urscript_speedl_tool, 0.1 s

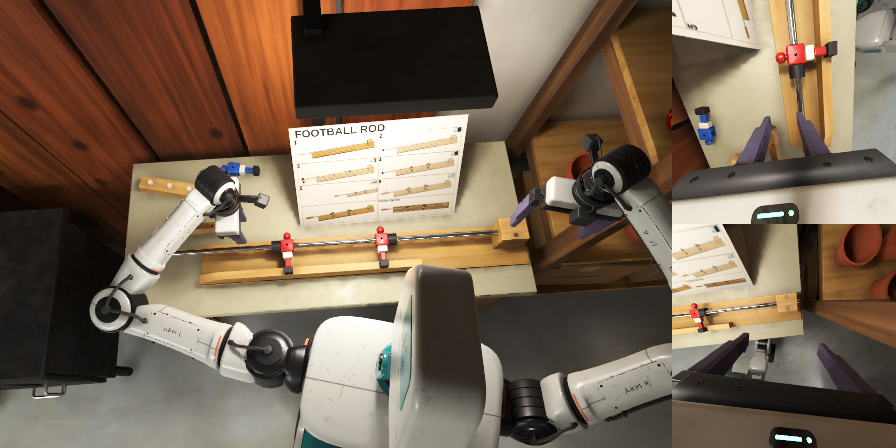R 437 913 327, 0 100 0, 98 0 -19, 128. L -235 1108 387, 1 100 -1, 7 -1 -100, 47. Base. Camera 1216, 0 94 34, 100 0 0

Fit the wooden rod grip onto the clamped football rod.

speedl(in_tool([0.000, 0.000, 0.000, 0.00, 0.00, 0.00]), a=5) # right
rq_move(0) # right
speedl(in_tool([-0.220, -0.102, 0.012, 0.02, 0.00, 0.05]), a=5) # left
rq_move(162) # left
set_base([0.000, 0.000, 0.00])
